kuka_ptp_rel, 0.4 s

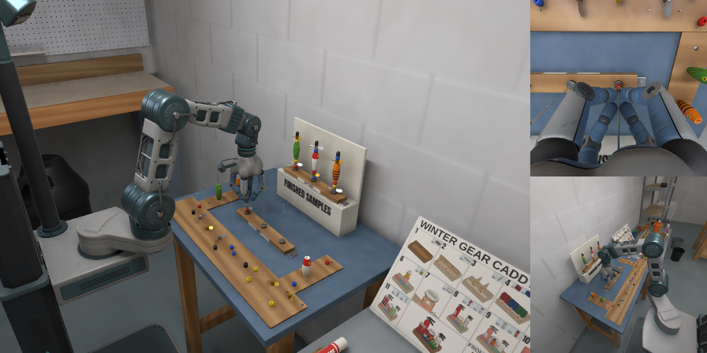R joints 49 -57 11 107 0 62 -38, 521 -76 88, 0 0 -100, 70 72 0, 12, tips 0 -16 157, 16 0 157, 0 16 157, -16 0 157. Torso joints 550. Base. Camera -91 -1057 784, 50 72 -47, 82 -57 1

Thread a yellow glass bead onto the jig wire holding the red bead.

PTP_REL {A1 -2.32, A2 3.35, A3 -5.39, A4 -8.85, A5 0.00, A6 14.24, A7 -1.04}
GRIP(22.2)
SET_thumb({thumb_x 0.0, thumb_y -2.8, thumb_z 0.1})
SET_index({index_x 1.6, index_y 0.0, index_z 0.0})
SET_middle({middle_x 0.0, middle_y 1.8, middle_z 0.0})
SET_ring({ring_x -1.8, ring_y 0.0, ring_z 0.0})
